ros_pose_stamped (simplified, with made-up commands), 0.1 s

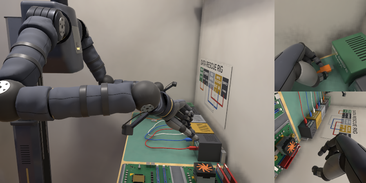R 535 -402 211, 77 -7 -63, 9 100 0, 16, tips 15 25 125, 15 69 126, 7 43 74, -10 40 66, -22 39 60. L 637 354 43, 46 -5 -88, -9 -100 0, 5, tips 17 -32 124, 16 -58 126, 7 -45 62, -10 -43 55, -22 -42 51. Base. Camera 341 -974 466, 5 97 -22, 100 -4 2
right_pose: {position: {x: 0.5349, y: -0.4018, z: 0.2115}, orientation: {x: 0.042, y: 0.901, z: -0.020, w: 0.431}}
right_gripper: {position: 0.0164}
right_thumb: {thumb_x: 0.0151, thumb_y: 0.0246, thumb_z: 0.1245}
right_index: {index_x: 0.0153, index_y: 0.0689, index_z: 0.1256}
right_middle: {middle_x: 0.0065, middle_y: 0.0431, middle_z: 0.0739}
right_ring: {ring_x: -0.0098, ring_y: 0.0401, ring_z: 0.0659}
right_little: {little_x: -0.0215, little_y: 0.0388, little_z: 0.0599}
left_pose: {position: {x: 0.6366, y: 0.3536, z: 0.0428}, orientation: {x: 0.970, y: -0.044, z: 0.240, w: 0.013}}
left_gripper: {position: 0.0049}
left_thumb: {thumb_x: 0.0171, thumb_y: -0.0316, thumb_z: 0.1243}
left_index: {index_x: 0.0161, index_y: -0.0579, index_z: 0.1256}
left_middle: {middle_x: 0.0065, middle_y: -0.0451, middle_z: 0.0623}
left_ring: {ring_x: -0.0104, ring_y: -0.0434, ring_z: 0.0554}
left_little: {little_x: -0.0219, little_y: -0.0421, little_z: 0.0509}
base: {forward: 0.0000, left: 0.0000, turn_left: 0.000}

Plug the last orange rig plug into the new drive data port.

right_pose: {position: {x: 0.5349, y: -0.4016, z: 0.2114}, orientation: {x: 0.042, y: 0.901, z: -0.020, w: 0.431}}
right_gripper: {position: 0.0169}
right_thumb: {thumb_x: 0.0153, thumb_y: 0.0244, thumb_z: 0.1246}
right_index: {index_x: 0.0150, index_y: 0.0692, index_z: 0.1256}
right_middle: {middle_x: 0.0064, middle_y: 0.0433, middle_z: 0.0733}
right_ring: {ring_x: -0.0096, ring_y: 0.0409, ring_z: 0.0652}
right_little: {little_x: -0.0213, little_y: 0.0388, little_z: 0.0600}
left_pose: {position: {x: 0.6365, y: 0.3529, z: 0.0429}, orientation: {x: 0.970, y: -0.045, z: 0.240, w: 0.013}}
left_gripper: {position: 0.0000}
left_thumb: {thumb_x: 0.0171, thumb_y: -0.0456, thumb_z: 0.1203}
left_index: {index_x: 0.0181, index_y: -0.0430, index_z: 0.1206}
left_middle: {middle_x: 0.0065, middle_y: -0.0452, middle_z: 0.0623}
left_ring: {ring_x: -0.0108, ring_y: -0.0428, ring_z: 0.0559}
left_little: {little_x: -0.0214, little_y: -0.0420, little_z: 0.0513}
base: {forward: 0.0003, left: 0.0000, turn_left: 0.000}
